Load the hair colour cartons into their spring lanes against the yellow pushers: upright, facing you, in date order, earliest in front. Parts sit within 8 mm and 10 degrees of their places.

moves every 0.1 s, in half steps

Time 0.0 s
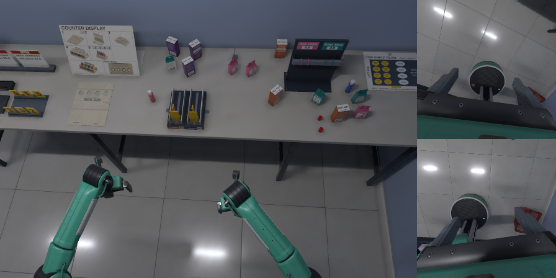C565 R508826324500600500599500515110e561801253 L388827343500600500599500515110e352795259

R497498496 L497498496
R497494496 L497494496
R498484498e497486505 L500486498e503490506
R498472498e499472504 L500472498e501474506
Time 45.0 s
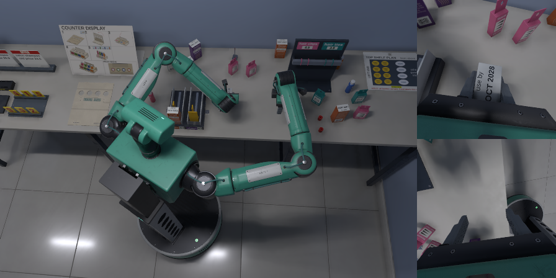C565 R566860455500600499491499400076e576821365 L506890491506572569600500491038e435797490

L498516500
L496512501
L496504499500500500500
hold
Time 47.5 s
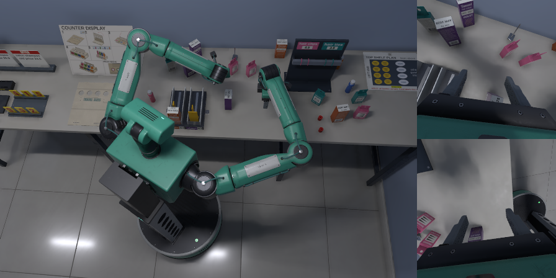C565 R548861465501600499491499400076e573820378 L491860506496584554600500508077e407783499

R399500549 L421504571471476497500e414526544
R399500549 L423504571471476495500e416530542
R397500551 L422504573470474493500e414536540
R399502551 L422506573470476491500e417538533
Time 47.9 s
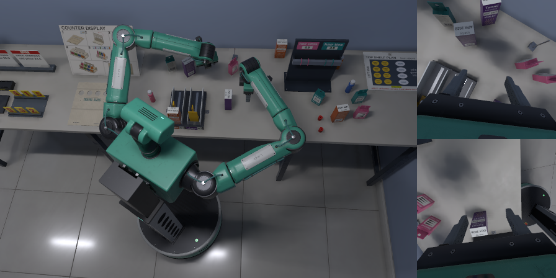C565 R527861476501600500491500400076e566819393 L475861522491594534597500525077e389789508

R401506548 L424504573472476491500e421538526
R407514545502498502500 L425502570472476489500e425540524
R423536536 L429506570472476489500e428542519
R448556526 L433514567474476489500e442544517
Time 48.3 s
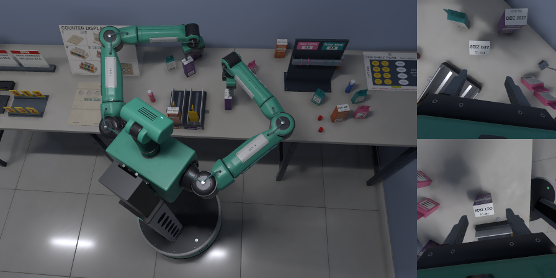C565 R509865486500600500492500400076e558819407 L460862537495599512591500541077e372796512

R474558511 L446534552480480489500e456544514
R492544501 L462550537486486492500
R499522496 L479552518
L493540505498498498500
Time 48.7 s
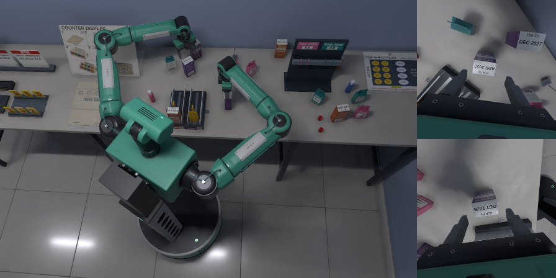C565 R505875487500600500491500400076e557824410 L451871546500600500586500551077e364804515

L498522498
L500506498
R500498498
hold
hold
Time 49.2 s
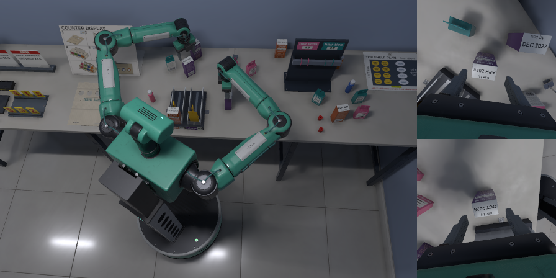C565 R505875488500600500492500400076e557824410 L451875547500600500586500551077e363806515

hold
R501498496 L501498496
R503500495 L503496495
L503496495
R501498496
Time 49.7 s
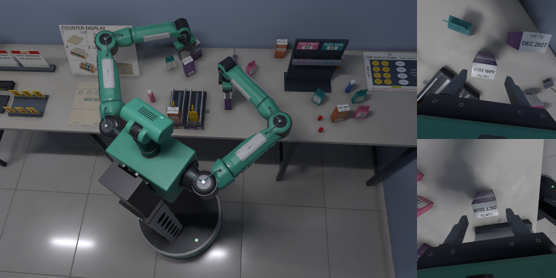C565 R505875487500600500491500400076e557824410 L451874546500600500586500551077e364806515

hold
hold
R500514500500502500500
R501534504e496514509
R501556504e497522507
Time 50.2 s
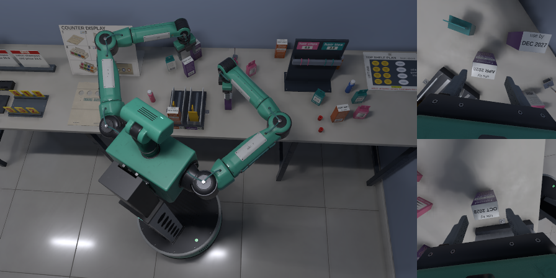C565 R505877488500600500491500400076e557826410 L451874546500600500586500551077e364806515

R502568500e499534506
R502574498
R502570498500500500500
R499556496
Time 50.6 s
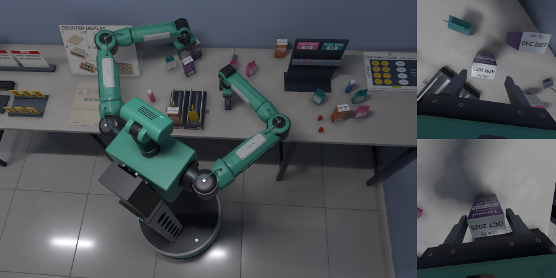C565 R506893488500600500491500400076e557833411 L451874546500600500586500551077e364805515

R499536496
R499516496
hold
hold
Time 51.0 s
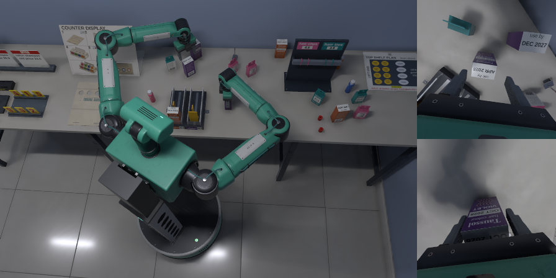C565 R505898488500600500491500400076e557835411 L451874546500600500586500551077e364805515

R500498498500500500478
hold
hold
R502498498
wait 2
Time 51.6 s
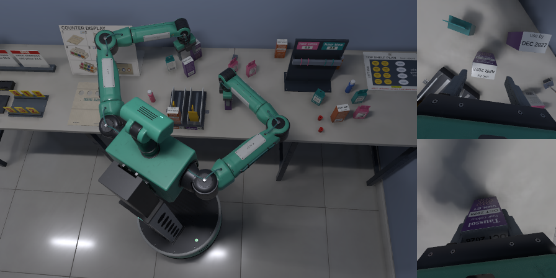C565 R506898488500600500491500400057e557835411 L451874546500600500586500551077e364805515

hold
R500478498 L499514492500498500500
R500454498 L496534489
R500422498 L494558491500498502500
R499404496 L497570494
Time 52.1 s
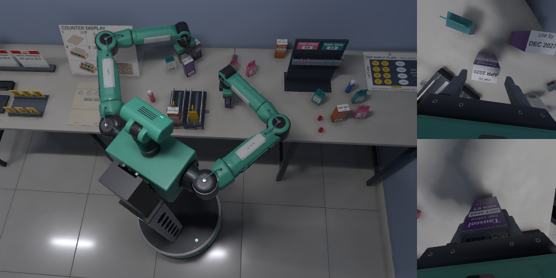C565 R506890488500600500491500400057e557831411 L451881545500600500586500552077e363808516

R500392498 L499578494
R500394498 L499572496
R500396498 L500554498
R500402498 L500536498502500500478
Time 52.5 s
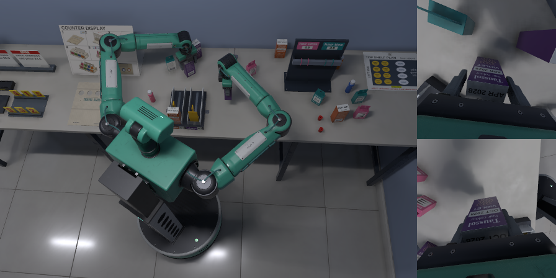C565 R505869488500600500491500400057e556821411 L451896545499600500585501552077e365815518

R499422496 L499516496
R499448496e492472499 L499504496
R502474498 Le508498499
hold
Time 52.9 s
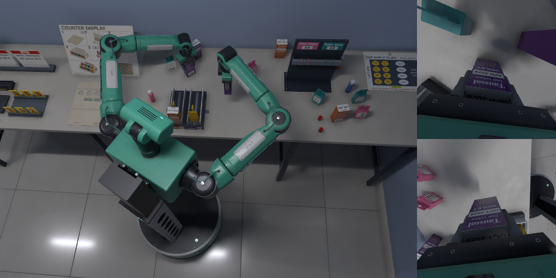C565 R505857488500600500491500400057e555814410 L451898545500600501585500552057e365816518

hold
hold
hold
hold
R483494483500518500500 L500480498
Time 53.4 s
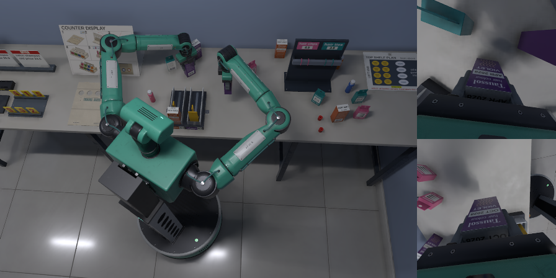C565 R505857488500600500491500400057e554814410 L451898545500600501585500552057e365815518

R461490466500536500500 L500456498
R438484448502558500500 L502422498
R419478435502574500500 L499400496
R412476429500582500500 L499390496e498458488
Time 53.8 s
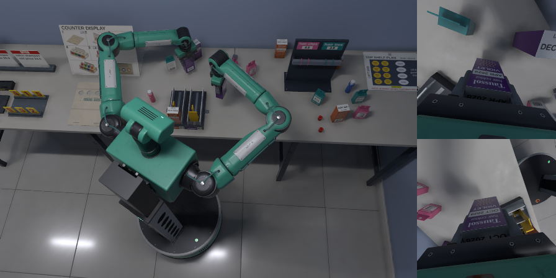C565 R494854479500600501454501411057e554810409 L451885545500600501585500552057e363810516

R412478429500584500500 L500392498e502458487
R412480429500584500500e476452504 L502394498e506460489
R412480429500584500500e472446505 L502402498e506466489
R410480429500586502500e467444506 L502424498e506474491
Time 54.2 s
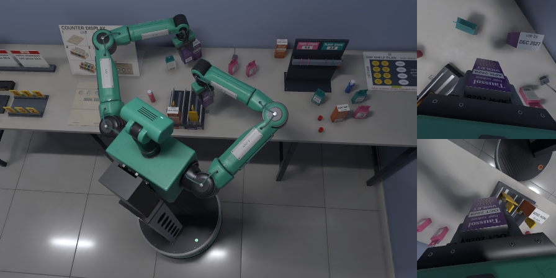C565 R476851465501600501412501452057e550800410 L451864545500600501585500552057e363801514

R412484431500582502500e463446509 L499448496e507482495
R426506440500572500500e465458510 L500474498
R443532453500556500500e472478515
R466566470498536500500e485508521 L502498498
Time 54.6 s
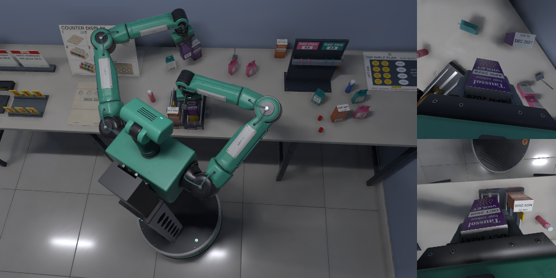C565 R460852453501600501400501501057e542791412 L450857545500600501585500552057e363799513

R483588485500518502500
R495592497
R499578508
R503550528500500500500
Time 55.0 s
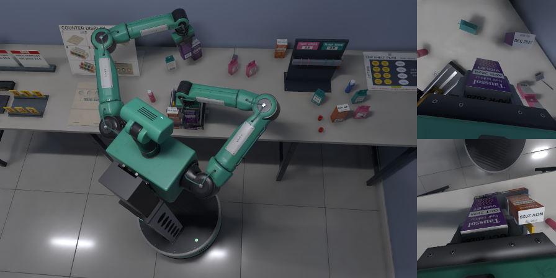C565 R458870453500600500400500509057e541798417 L451857545499600500585500552057e363799513

R504526544
R504508542
R506500531
R505498515
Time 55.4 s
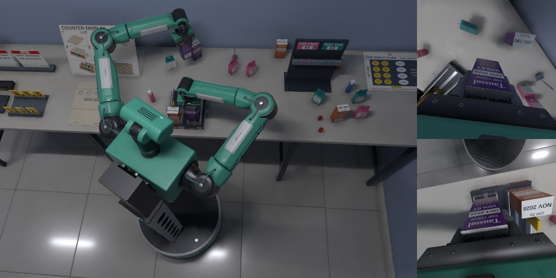C565 R458874461500600499400500509057e540802421 L451857545500600501585500552057e363799513

hold
hold
hold
R502504502
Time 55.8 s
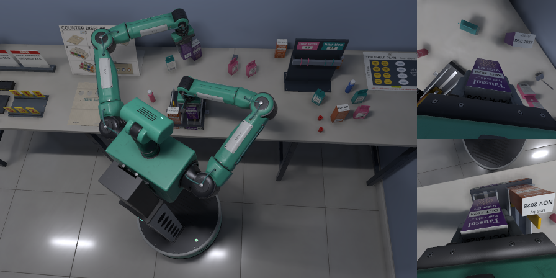C565 R459874462500600500400500509057e540802421 L451857545500600501585500552057e363799513

R503512506
R501526504
R500536500
R499544496
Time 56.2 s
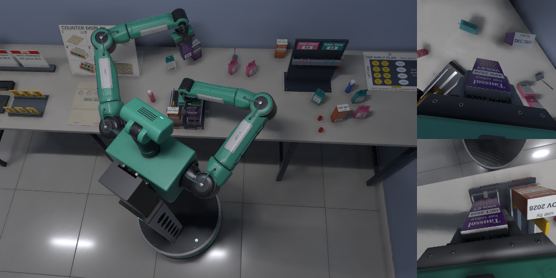C565 R459879463500600500400500509057e540805422 L451857545499600501585500552057e363799513

R501548496
R501546494
R501538494
R499522494
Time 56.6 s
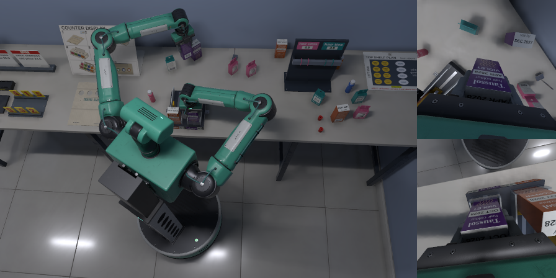C565 R459889462500600500400500509057e540810424 L451857545499600501585500552057e363799513

hold
hold
R502498498500498500519
R501498496
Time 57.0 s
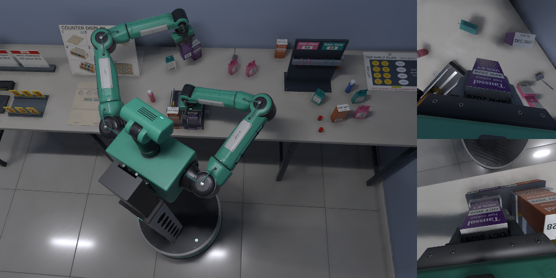C565 R459890462500600500400500508071e540810424 L451857545500600501585500552057e363799513

R501498496500500500500
hold
hold
R500492498 L499496494500496500500
R500476498e497484496 L492494477500486500500
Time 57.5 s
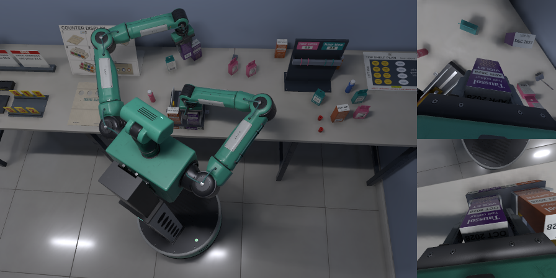C565 R459889462500600500400500509076e540810424 L451857545500600500585500553057e363799513

R500454500 L484488454500470500500
R500424498 L474480425500452498500
R499404496 L469476406500438498500e456474480
R503394495 L465474397500430500500
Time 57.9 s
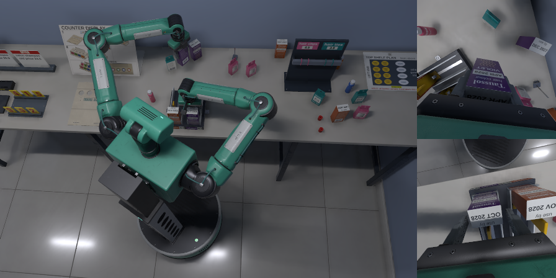C565 R459875462500600500400500509076e540802421 L446855532500600500564500577057e355795510

R509396492500496500500 L467474394500428500500
R525414483500488500500 L471476394500428500500
R546436473500480500500 L476478391498424500500e473466474
R570464459500472500500 L486478389498424500500e487458472
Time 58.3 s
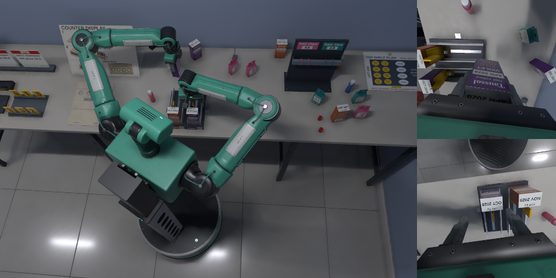C565 R463857459500600500400500501076e544795413 L439850510500600500517500599057e346789504

R588484449500464500500 L496480387500422500500e499454472
R596496444498458500500 L506482385500422500500e513450473
R596498444498458500500 L512484386500420500500e527444471
R596498444500458500500 L520488389498420500500e541436466
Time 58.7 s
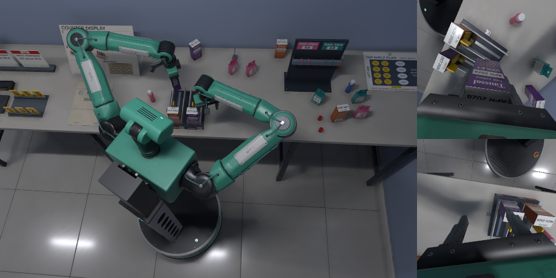C565 R482856449500600500404500473076e559800396 L439847488500600500462500593057e347778498

R596498446500458500500 L529490391498422500500e556432459
R596498444500458500500 L540492395500424500500e569428455
R596500444498458500500 L546494396500426500500e580426447
R594500444500458498500 L551496397500426500500e587428440
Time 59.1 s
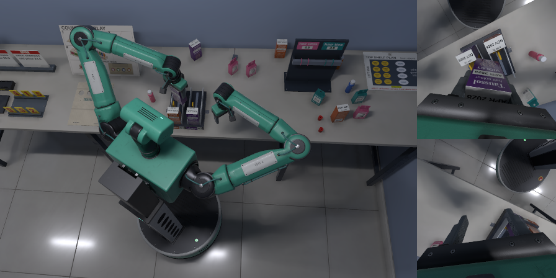C565 R502856437499600500416500446076e571808375 L446846466500600500419500559057e360763488

R594498446500458498500 L551502401500428500500e590444445
R592498447500460498500 L545518413500436498500e589466464
R585498452500462500500 L538540428498448498500e586476470
R563498464500470500500 L524568455498466498500e582488479
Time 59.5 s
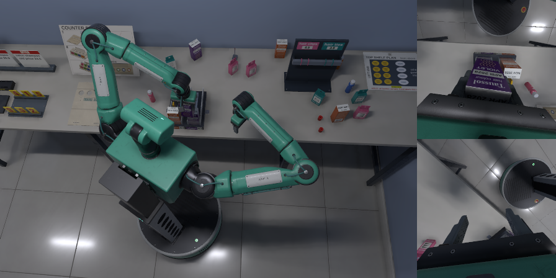C565 R522856427500600501435500424076e576816353 L456850448500600500402500517057e378754478

R542498476498480498500 L512590476498482498500e579502490
R520498488498490498500 L503592495500494500500e569512502
L500578512
L499552531
